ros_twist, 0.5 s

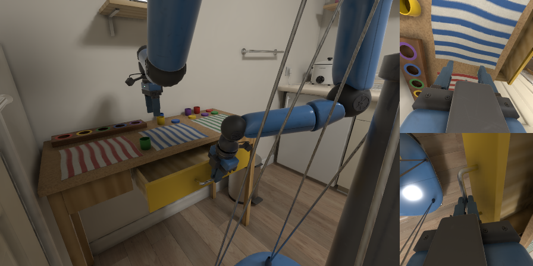R 309 -3 689, 35 -2 -94, 94 1 35, 10. L 630 84 882, 0 0 -100, -100 0 0, 60. Base. Camera -130 374 1078, 77 -54 -36, -58 -82 -2

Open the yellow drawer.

right_twist: {linear: {x: -0.026, y: 0.000, z: 0.000}, angular: {x: 0.00, y: 0.07, z: 0.00}}
right_gripper: {position: 0.007}
left_twist: {linear: {x: 0.000, y: 0.000, z: 0.000}, angular: {x: 0.00, y: 0.00, z: 0.00}}
left_gripper: {position: 0.060}
cmd_vel: {linear: {x: 0.000, y: 0.000}, angular: {z: 0.000}}
